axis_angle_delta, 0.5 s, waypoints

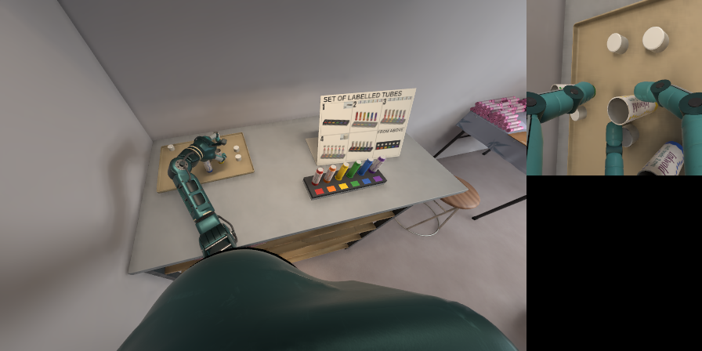R 692 -7 80, 56 -43 -71, -56 43 -71, 47, tips 0 -32 152, 27 16 152, -27 16 153. Base. Head -18 53. Camera 100 -23 641, 56 -19 -80, -32 -95 0

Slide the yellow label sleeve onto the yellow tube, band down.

position: 0.0 0.0 0.0; gripper: 4.0; thumb: 0.0 -0.1 0.0; index: -0.5 -0.3 0.1; middle: 0.6 -0.3 0.1
